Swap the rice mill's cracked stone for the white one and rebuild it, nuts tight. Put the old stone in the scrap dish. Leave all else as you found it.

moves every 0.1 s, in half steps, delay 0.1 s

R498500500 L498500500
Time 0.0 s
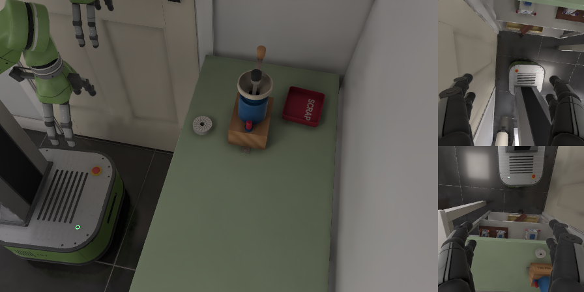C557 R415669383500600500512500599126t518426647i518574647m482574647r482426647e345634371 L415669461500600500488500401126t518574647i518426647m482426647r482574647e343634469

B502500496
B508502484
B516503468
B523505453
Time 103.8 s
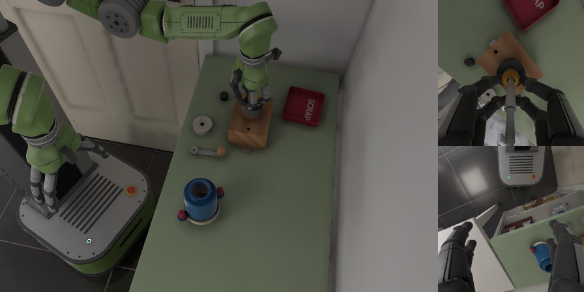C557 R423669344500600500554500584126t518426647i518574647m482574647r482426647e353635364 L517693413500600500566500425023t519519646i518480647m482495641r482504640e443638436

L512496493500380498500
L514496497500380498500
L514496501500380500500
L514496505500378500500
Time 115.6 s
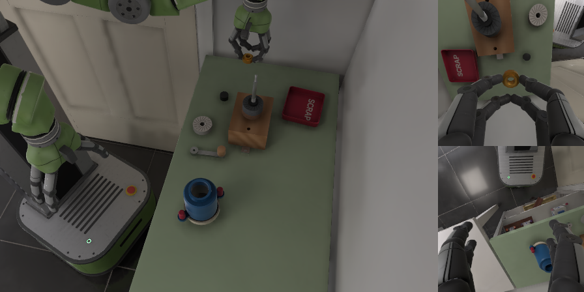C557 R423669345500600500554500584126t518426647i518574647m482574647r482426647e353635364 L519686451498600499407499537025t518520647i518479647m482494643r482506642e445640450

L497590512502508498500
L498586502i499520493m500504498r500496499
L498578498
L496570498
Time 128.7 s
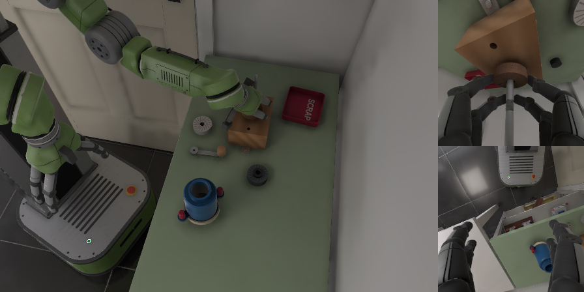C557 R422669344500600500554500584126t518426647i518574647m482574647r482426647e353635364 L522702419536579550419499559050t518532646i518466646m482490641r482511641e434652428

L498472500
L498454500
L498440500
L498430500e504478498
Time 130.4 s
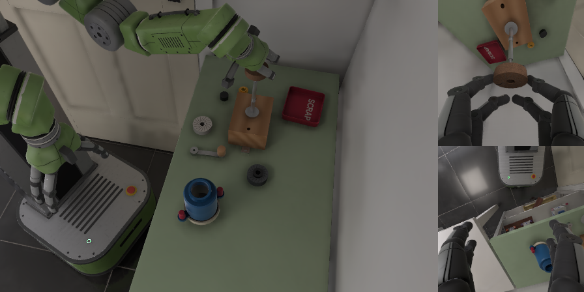C557 R422669344500600500554500584126t518426647i518574647m482574647r482426647e353634364 L522663418536579550419499559050t518532647i518466647m482491641r482510641e438639426

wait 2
L498486502
L504478504498502500500
L520486511496510502500
L539502518494520504500
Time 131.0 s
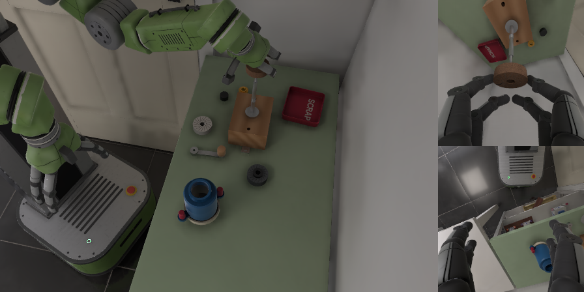C557 R422669344500600500554500584126t518426647i518574647m482574647r482426647e353634364 L523660419537580548420500561050t518532647i518466647m482491641r482510641e438638426

L567518531492532506500
L586530540492542510500
L596534542489546512500
L598534542489548512500
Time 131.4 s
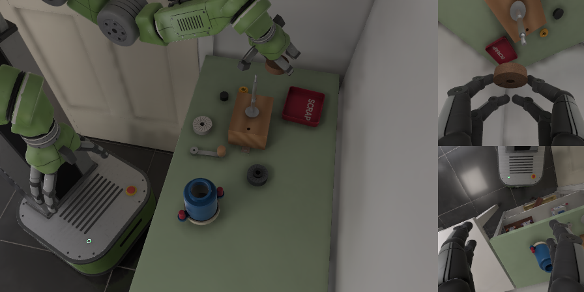C557 R422669344500600500554500584126t518426647i518574647m482574647r482426647e353634364 L539665425541584534438499578050t518532647i518466647m482491641r482510641e444639430

L598534542491548512500
L592532538491546512500
L575528531494538510500
L551524522496528506500
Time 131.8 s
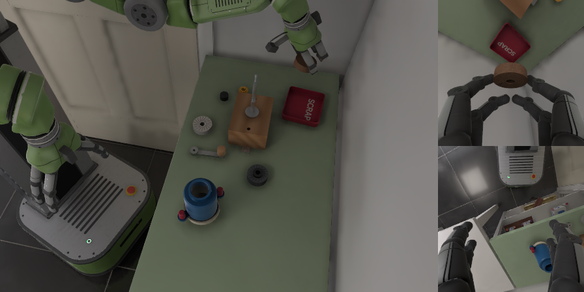C557 R423669345500600500554500584126t518426647i518574647m482574647r482426647e353634364 L559673433540590515467499594050t518532647i518466647m482491641r482510641e458634437

L528522511498516502500
L508522504
L498514500500502500500
hold
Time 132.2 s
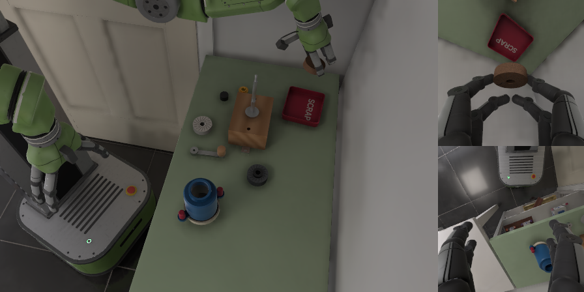C557 R423669345500600500554500584126t518426647i518574647m482574647r482426647e353634364 L565679436539591510476500597050t518532647i518466647m482491641r482510641e464631440

hold
hold
R498502500e502504498 L498500500e500500498
R498512500e502514498 L498510500e500510498
R496526500e502526498 L496524500e500520498
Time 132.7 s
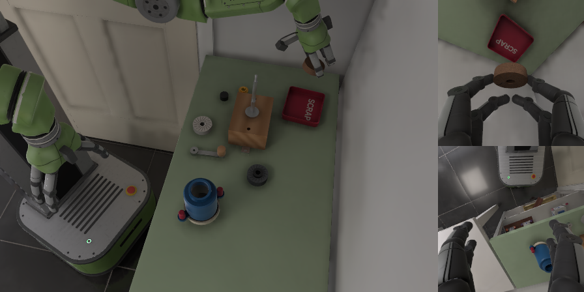C557 R423669345500600500554500584126t518426647i518574647m482574647r482426647e353635364 L565679435539591510477500597050t518532647i518466647m482491641r482510641e464631440

R496536500e500534500 L496534500e500526500
R498532500e502532500 L498530500e500526500
R498528500e502528500 L498526500e502528498
R498528500e502528500 L498524500e500528500
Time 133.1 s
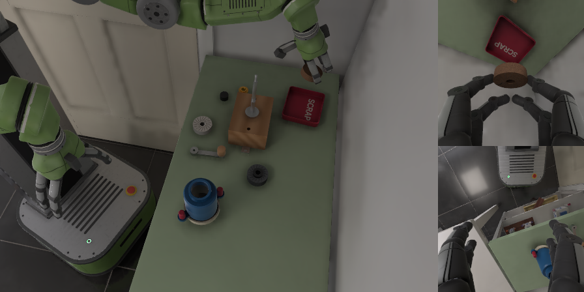C557 R422676345500600500554500584126t518426647i518574647m482574647r482426647e353641364 L565686435539591510477500597050t518532647i518466647m482491641r482510641e464636440

R496528500e502528500 L496526500e502528498
R496524500e504528498 L496524500e502526498
R498524500e504528498 L496522500e502526498
R498528500e502528500 L498526500e502526498
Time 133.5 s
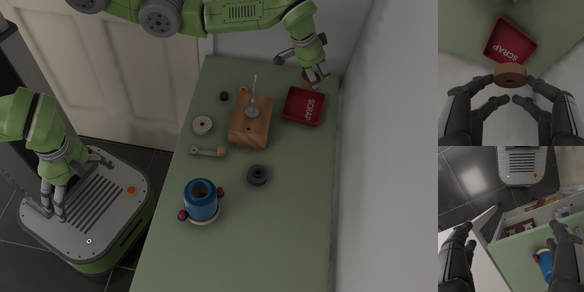C557 R422682345500600500554500584126t518426647i518574647m482574647r482426647e353647364 L565692436539591510477500597050t518532647i518466647m482491641r482510641e464643440

R498530498e502528500 L498526500e502528498
R498530500e502530500 L498528500e500528500
R498528500e502528500 L498526498e502528498
R496526500e502528500 L496526500e502528498
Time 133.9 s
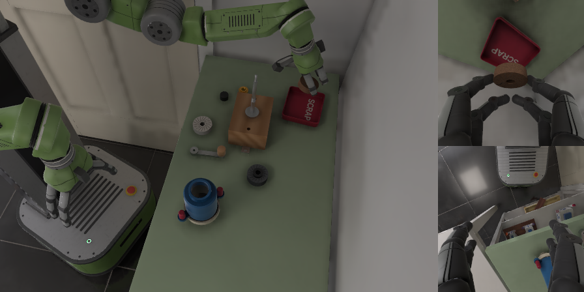C557 R423689345500600500554500584126t518426647i518574647m482574647r482426647e353654364 L565698436539591510477500597050t518532647i518466647m482491641r482510641e464649440

R496528500e502530500 L496524500e500528498
R498528500e502528500 L496524500e502528498
R498526500e504528498 L498524500e502526498
R496526500e502528500 L498524500e502526498
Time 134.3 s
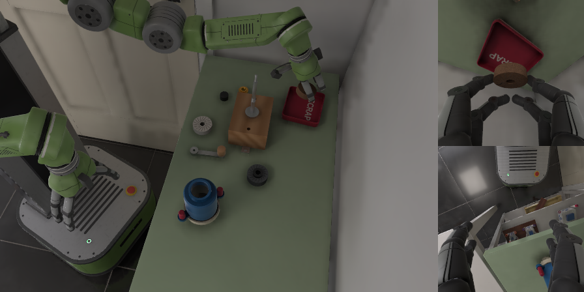C557 R423695345500600500554500584126t518426647i518574647m482574647r482426647e353660364 L565705435539591510477500597050t518532647i518466647m482491641r482510641e464655440

R498526500e502528498 L498526500e502526498
R498520500e504522498 L498518500e502524498
Re504512498 Le502516498
hold
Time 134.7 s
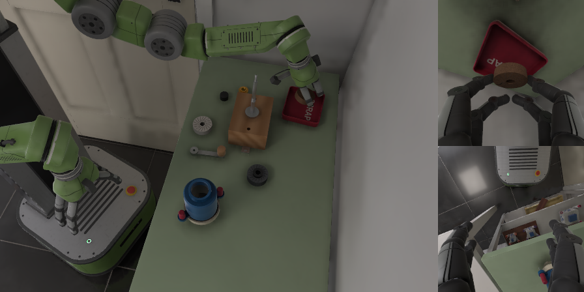C557 R423700345500600500554500584126t518426647i518574647m482574647r482426647e353665364 L565710435539591510477500597050t518532647i518466647m482491641r482510641e464661440

Re502500498 Le502500498
hold
hold
L496510500i499525494m500499501r500501500
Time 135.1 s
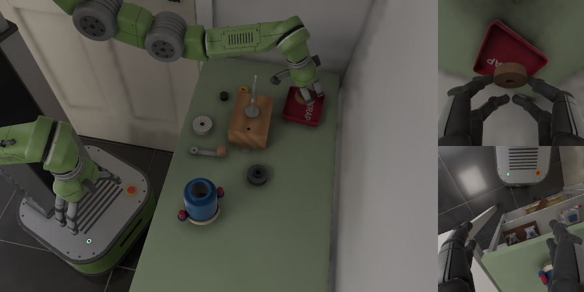C557 R423700345500600500554500584126t518426647i518574647m482574647r482426647e353666364 L565710436539591510477500597050t518532647i518466647m482491641r482510641e464662440

L496522500t500483495i499524494m500498501
L494532500t500484496i499523495m500497501r500503501
L496534500502498498500
L496528500i499522495m500498501
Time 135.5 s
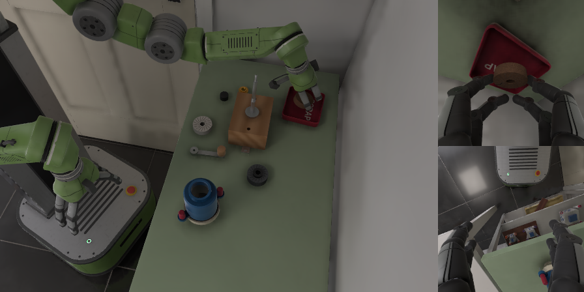C557 R423700345500600500554500584126t518426647i518574647m482574647r482426647e353666364 L565716436539591510476500597050t518532647i518466647m482489642r482511642e464663440

L496518498i499522495m500498501r500502501
L494512498t500485496i499522495
L490512498t500489497i500517497
Lt500496500i500506500m500501500r500499500
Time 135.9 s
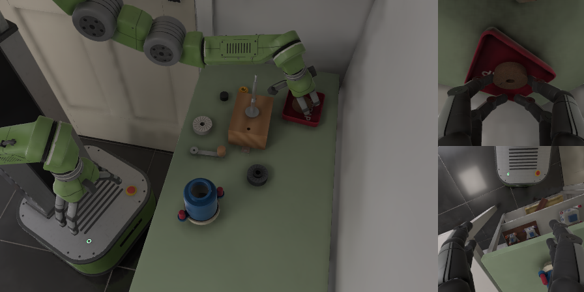C557 R423700345500600500554500584126t518426647i518574647m482574647r482426647e353666364 L564720435540591511476499597050t518532647i518466647m482487643r482513643e463665440

L496502500t500501500i500499500m500500499r500500499
Lt500501500i500499500m500499500r500501500
Lt500502500i500498500m500498500r500502500
Lt500502500i500498500m500497501r500503501
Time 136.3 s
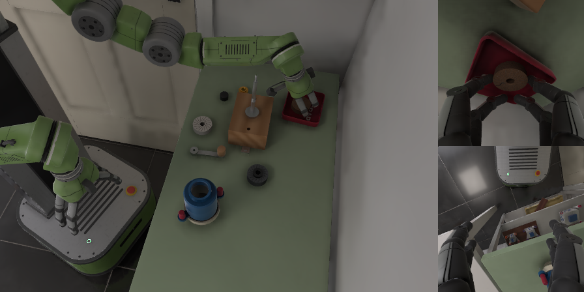C557 R422700345500600500554500584126t518426647i518574647m482574647r482426647e353666364 L564721435540591511476499597054t518534647i518464647m482487642r482514642e462666440

Lt500505500i500495500m500491502r500509502
Lt500510499i500488499m500478503r500522503
Lt500507500i500487499m500478503r500522503
Lt500502500i500493500m500483502r500517502
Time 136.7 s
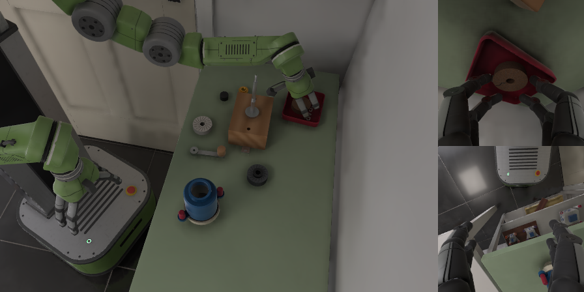C557 R423700345500600500554500584126t518426647i518574647m482574647r482426647e353666364 L564721435540591511476499597069t518541646i518456647m482473645r482528645e462666440

Li500501500m500491501r500509501
L496494500i500505500
L492484498i500506500m500497500
L486470497i500505500r500501500
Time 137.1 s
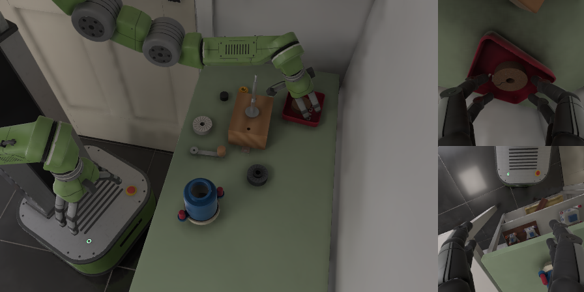C557 R423700345500600500554500584126t518426647i518574647m482574647r482426647e353666364 L563720435540591511476499597071t518541647i518455646m482460646r482540646e462666440

L476448493r500501500
L466428490
L462418490
L462414490
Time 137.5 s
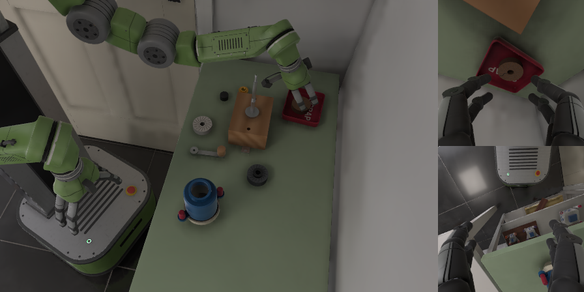C557 R423700345500600500554500584126t518426647i518574647m482574647r482426647e353666364 L558708434540591511476499597067t518541647i518458646m482459646r482541646e459667439

L462412490
L462414490
L460414490
L458414488
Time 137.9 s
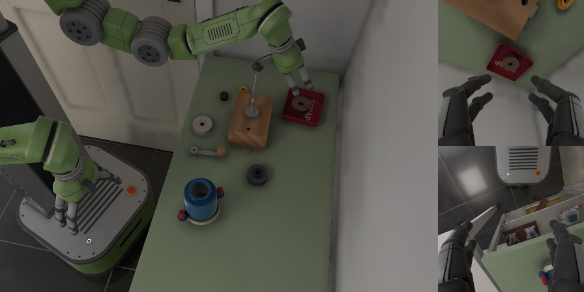C557 R423700345500600500554500584126t518426647i518574647m482574647r482426647e353666364 L551690432540591511476499597067t518541647i518459646m482459646r482541646e456664438

L455420484500494502500
L447430476500488500500
L434456461502476498500
L424484449502464494500
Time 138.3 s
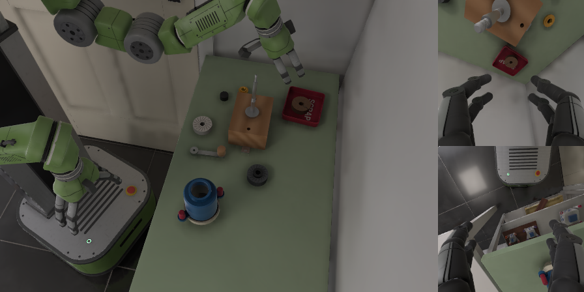C557 R423700345500600500554500584126t518426647i518574647m482574647r482426647e353666364 L540675428540590513470500595067t518541647i518459646m482459646r482541646e453660436

L423518440504454492500
L423542440506450492500
L420558448506448494500
L418564458506446494500
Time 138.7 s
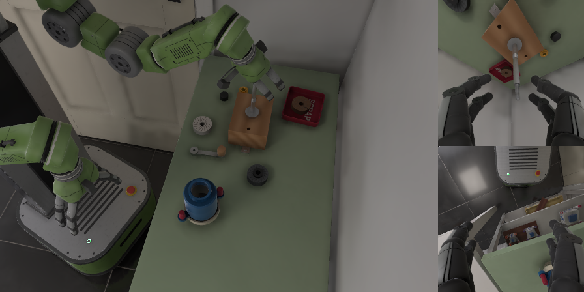C557 R422700345500600500554500584126t518426647i518574647m482574647r482426647e353666364 L524680416539587530440499580067t518541647i518459646m482459646r482541646e443664429

Re500502500 L415566472506446492500e453514486
Re500504500 L411566486508446492500e452500496
L408566498508446496500
L410564508508448496500
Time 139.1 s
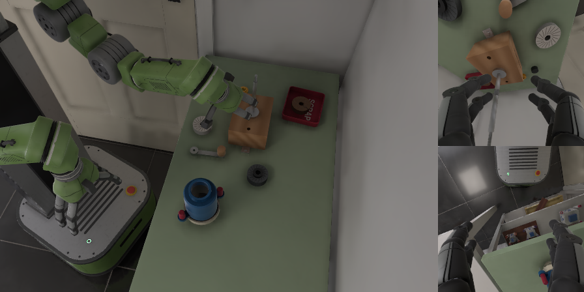C557 R422700345500600500554500584126t518426647i518574647m482574647r482426647e353666364 L505694411528583548413500550067t518541647i518459646m482459646r482541646e432667426

L415558514508452496500
L425554519508456498500
L445550524506466500500
L467546527504480502500
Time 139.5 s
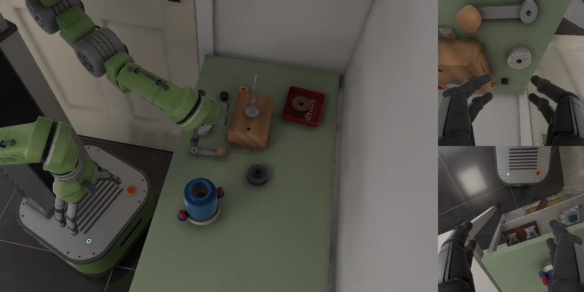C557 R422700345500600500554500584126t518426647i518574647m482574647r482426647e353666364 L488706414511579560402501518067t518541647i518459646m482459646r482541646e424663428

L485538525502490502500
L497526520
L499514512
hold
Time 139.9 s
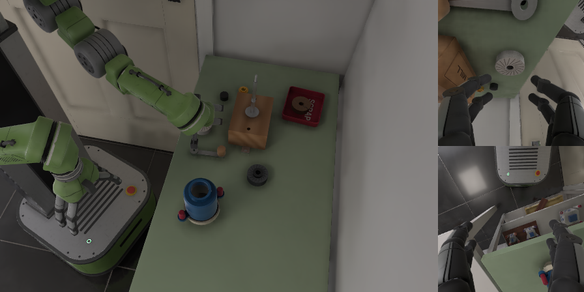C557 R422700345500600500554500584126t518426647i518574647m482574647r482426647e353666364 L485714419506579561401499511067t518541647i518459646m482459646r482541646e423667431

hold
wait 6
L500500502
hold
hold
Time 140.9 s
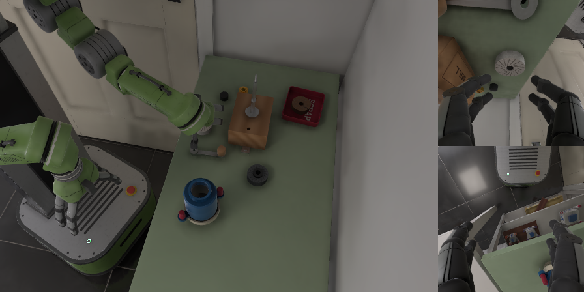C557 R422700345500600500554500584126t518426647i518574647m482574647r482426647e353666364 L485714419506579561401499511067t518541647i518459646m482459646r482541646e422667431

hold
L500512502
L500526502498500498500e498514502
L502530500e498510502
L500528500t501497500i500503500m500503500r500497500e500508500
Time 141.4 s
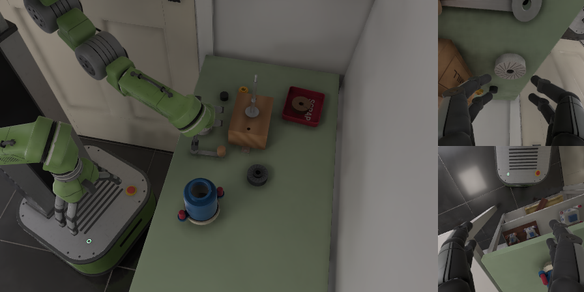C557 R422700345500600500554500584126t518426647i518574647m482574647r482426647e353666364 L485717419507579561401500511067t518541647i518459646m482459646r482541646e422669431

L500518502t501492500i500508500m500508500r500492500
Lt500488500i500512500m500512500r500488500
Lt500488500i500512500m500512500r500488500
L498498500t500499500i500501500m500504500r500496500
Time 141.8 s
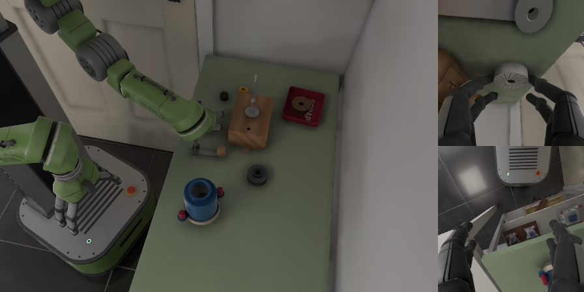C557 R422700345500600500554500584126t518426647i518574647m482574647r482426647e353666364 L486721419507579561401500511054t519534647i518465647m482465646r482534647e422670431

Lt500495498i500510498m500505499r500495499
Lt500489496i500519495m500512496r500488496
Lt500484496i500524494m500517495r500483495
Lt500484496
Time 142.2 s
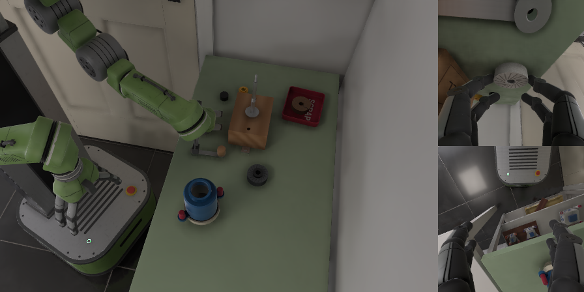C557 R422700345500600500554500584126t518426647i518574647m482574647r482426647e353666364 L485721419507579561401500511052t519533646i518466646m482475645r482525645e422670431

Lt500481495i500525493m500510497r500490497
Lt500481496i500525494m500505499
hold
R498492500e500490500 L498490500e500492500
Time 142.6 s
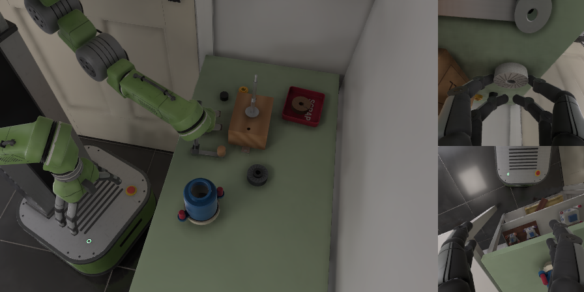C557 R422700345500600500554500584126t518426647i518574647m482574647r482426647e353666364 L486721419507579561401500511050t519532646i518466646m482489641r482510641e422670431

R498478500e500476500 L498478500e500478500
R498464500e500464500 L498464502r500501500e500464500
R498452502e502456500 L498452502e500456500
R498444502e502448500 L500442500e502450500
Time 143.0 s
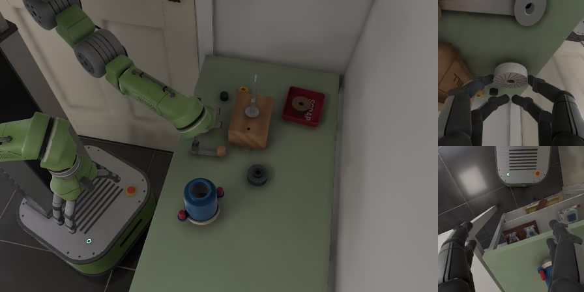C557 R422696344500600500554500584126t518426647i518574647m482574647r482426647e353661364 L485717419507579561401500511050t519532647i518466646m482490641r482509641e422666431

R498446500e502448500 L500446500e502450498
R498452500e500452500 L498452502e500452500
R498454502e500454500 L498454502e500454500
R498454502e502454500 L498454500e500454500
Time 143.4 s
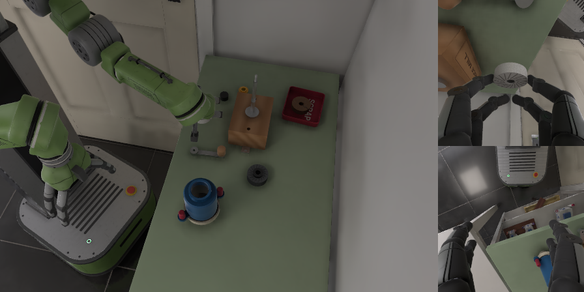C557 R422685344500600500554500584126t518426647i518574647m482574647r482426647e353650364 L486705419507579561401500511050t519532647i518466646m482490641r482510641e422655431

R498452500e502454500 L498452500e500454500
R498454500e502454500 L498454500e500454500
R498456502e500456500 L498456502e500456500
R498462502e500462500 L498462502e500460500
